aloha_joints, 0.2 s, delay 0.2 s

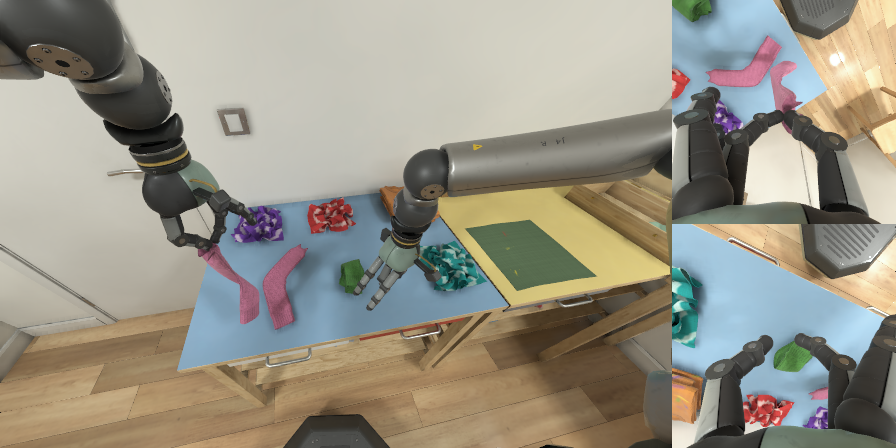R joints 117 34 -117 120 -70 13 48, 451 -155 925, 0 0 -100, -59 81 0, 24, tips 0 -22 145, 23 102 129, 0 20 147, -23 102 129. L joints 151 41 -122 122 -78 43 129, 415 217 1120, 0 1 -100, -83 56 1, 0, tips 0 8 145, 23 -77 145, 0 -8 146, -23 -84 143. Torso joints 683. Base. Camera 137 -2 1414, 73 -2 -69, -3 -100 0
[2.631, 0.712, -2.122, 2.136, -1.365, 0.747, 2.257, 0.00, 0.000, 0.008, 0.145, 0.023, -0.077, 0.145, 0.000, -0.008, 0.146, -0.023, -0.084, 0.143, 2.041, 0.593, -2.037, 2.103, -1.216, 0.235, 0.832, 0.19, 0.000, -0.022, 0.145, 0.023, 0.102, 0.129, 0.000, 0.020, 0.147, -0.023, 0.102, 0.129, 0.683, 0.000, 0.000, 0.000]

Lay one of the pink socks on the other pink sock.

[2.653, 0.667, -2.153, 2.139, -1.296, 0.765, 2.546, 0.00, 0.000, -0.008, 0.138, 0.023, -0.077, 0.146, 0.000, 0.016, 0.134, -0.023, -0.088, 0.140, 2.043, 0.592, -2.036, 2.102, -1.218, 0.237, 0.832, 0.19, 0.000, -0.022, 0.145, 0.023, 0.103, 0.129, 0.000, 0.021, 0.146, -0.023, 0.103, 0.129, 0.682, 0.000, 0.000, 0.000]
